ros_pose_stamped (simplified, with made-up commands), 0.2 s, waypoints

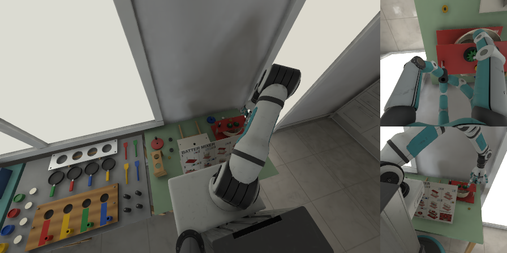R 509 -428 987, -1 1 -100, 85 53 0, 14, tips 0 -15 132, 89 -29 145, 9 12 133, -10 13 132, -90 -29 145. Base. Camera 11 164 1795, 54 -16 -83, -28 -96 0
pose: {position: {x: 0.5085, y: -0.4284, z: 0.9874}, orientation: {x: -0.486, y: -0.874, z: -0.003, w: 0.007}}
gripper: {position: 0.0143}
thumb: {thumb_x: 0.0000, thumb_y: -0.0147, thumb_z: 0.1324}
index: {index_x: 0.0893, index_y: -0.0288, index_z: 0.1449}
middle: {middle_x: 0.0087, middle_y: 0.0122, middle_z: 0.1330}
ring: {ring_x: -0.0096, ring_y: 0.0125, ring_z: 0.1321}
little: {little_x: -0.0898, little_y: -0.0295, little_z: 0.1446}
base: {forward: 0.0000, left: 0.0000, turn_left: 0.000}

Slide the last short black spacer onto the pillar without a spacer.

pose: {position: {x: 0.5088, y: -0.4282, z: 0.9812}, orientation: {x: -0.486, y: -0.874, z: -0.003, w: 0.006}}
gripper: {position: 0.0000}
thumb: {thumb_x: 0.0000, thumb_y: -0.0080, thumb_z: 0.1277}
index: {index_x: 0.0894, index_y: -0.0289, index_z: 0.1448}
middle: {middle_x: 0.0047, middle_y: 0.0063, middle_z: 0.1280}
ring: {ring_x: -0.0057, ring_y: 0.0086, ring_z: 0.1285}
little: {little_x: -0.0895, little_y: -0.0293, little_z: 0.1448}
